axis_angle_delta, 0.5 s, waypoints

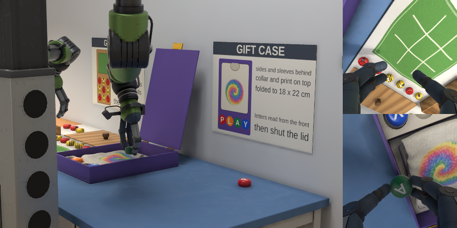R 331 27 90, 10 6 -99, 41 91 9, 31, tips 0 -24 145, 12 25 147, -12 24 146. L 342 433 156, 10 7 -99, -40 92 2, 43, tips 0 30 145, 12 -30 147, -12 -29 147. Base. Camera -824 -1128 454, 75 64 -16, 65 -76 0

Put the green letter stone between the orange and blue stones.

right position: -6.6 7.9 0.0; rotation: 0.07 0.07 -1.00 16.7; gripper: 1.6; thumb: 0.0 1.3 -0.4; index: 0.0 -1.1 -0.3; middle: 0.0 -1.0 -0.3
left position: 0.0 0.0 0.0; thumb: 0.0 0.0 0.0; index: 0.0 0.0 0.0; middle: 0.0 0.0 0.0
base: 0.0 0.0 0.0
